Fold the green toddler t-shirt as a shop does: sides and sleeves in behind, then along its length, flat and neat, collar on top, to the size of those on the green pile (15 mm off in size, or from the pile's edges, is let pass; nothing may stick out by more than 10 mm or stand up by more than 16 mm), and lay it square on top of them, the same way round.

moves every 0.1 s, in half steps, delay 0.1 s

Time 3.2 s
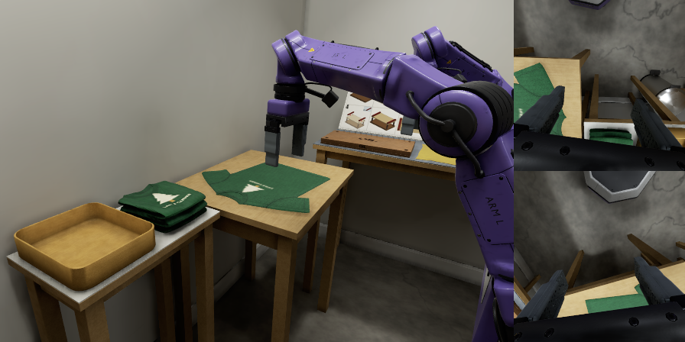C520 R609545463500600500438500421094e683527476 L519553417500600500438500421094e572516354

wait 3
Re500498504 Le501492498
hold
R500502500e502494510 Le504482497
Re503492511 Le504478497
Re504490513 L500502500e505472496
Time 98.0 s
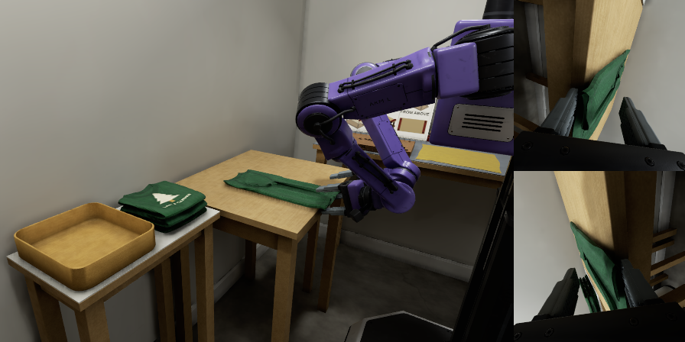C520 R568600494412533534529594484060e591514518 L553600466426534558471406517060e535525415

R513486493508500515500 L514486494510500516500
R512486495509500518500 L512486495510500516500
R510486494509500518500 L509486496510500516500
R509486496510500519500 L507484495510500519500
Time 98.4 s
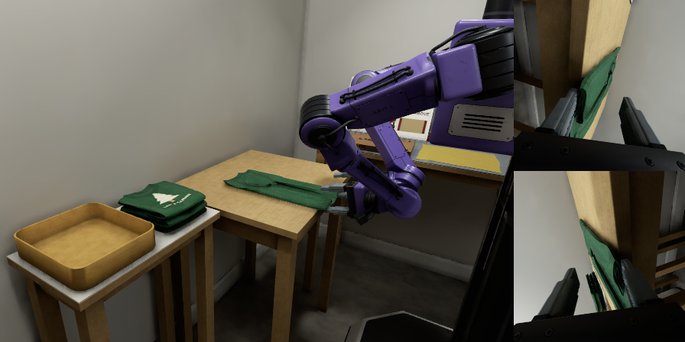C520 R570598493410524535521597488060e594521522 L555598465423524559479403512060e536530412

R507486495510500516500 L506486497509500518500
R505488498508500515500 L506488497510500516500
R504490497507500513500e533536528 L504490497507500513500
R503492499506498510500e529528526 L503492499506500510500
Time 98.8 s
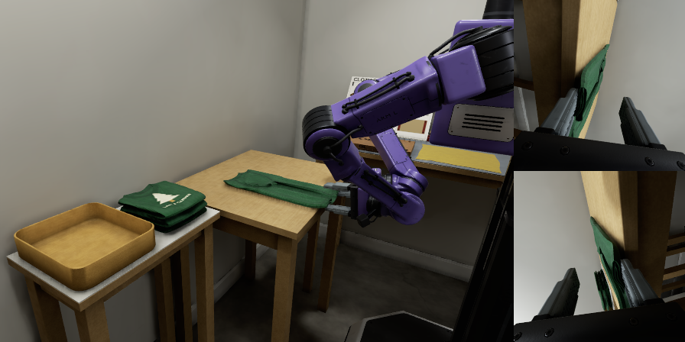C520 R571596492408514537513599492060e599528526 L556596465421514560487401507060e538535409

hold
hold
hold
hold
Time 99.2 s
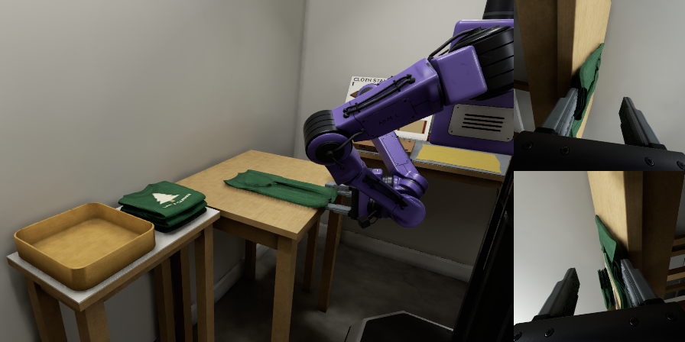C520 R571595492407511536509599495060e602531529 L556595465421510560491401505060e538537407

hold
R490502506 L490500506
R480502512 L478500511
R471502517 L469502516
R469502516 L469502516
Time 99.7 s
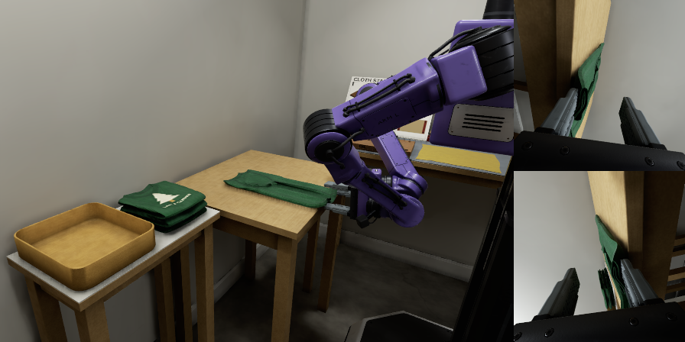C520 R570595492407510536509599495060e601530529 L555595465421510560491401505060e538537408

R476502512 L476502512
L487500507
hold
hold
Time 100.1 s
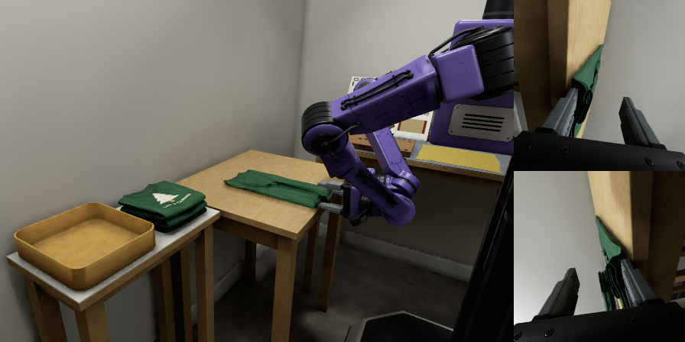C520 R566596495407510536509599495060e598526526 L551596468421510560491401505060e537534411

hold
hold
hold
R500500500500500500497 L500500500500500500497
L500502500498500499500
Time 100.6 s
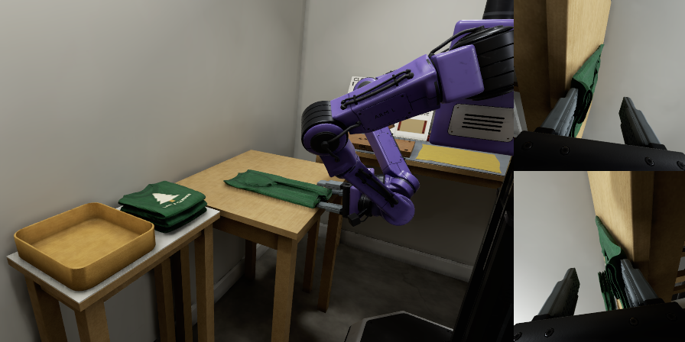C520 R566596495407510536509599495059e598526526 L551595468421510560491401505060e537533411

R500502500498500499497 L500502500499500497497
R500502500497500496500 L500504500497500496497
R501502498497500496497
R501502498497500496500 L500504500497500496497
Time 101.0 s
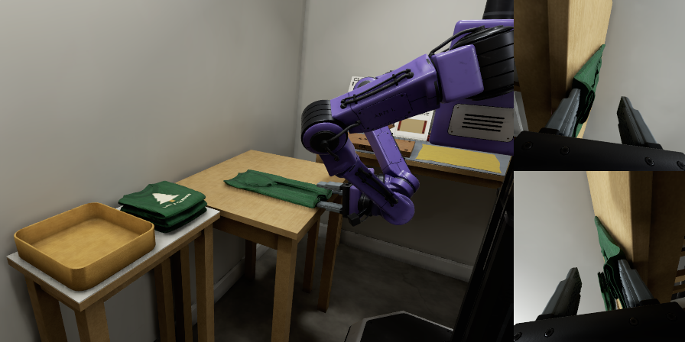C520 R566596495407512536510599494051e598526526 L551596468421512560490401506054e537533411

R501504498499500497497
R500502500499500497500 L500502500499500497497
R500502500499500497497
L500500500500500500497
